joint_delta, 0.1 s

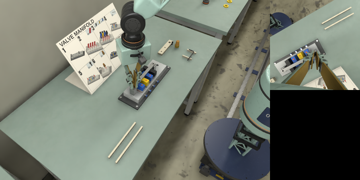R joints 57 37 103 0 39 69, 447 -639 996, 0 0 -100, 81 -59 0, 8. Torso joints 151. Camera 969 -280 1733, -52 -35 -78, -56 83 0

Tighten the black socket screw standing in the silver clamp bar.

R501500501499498710492
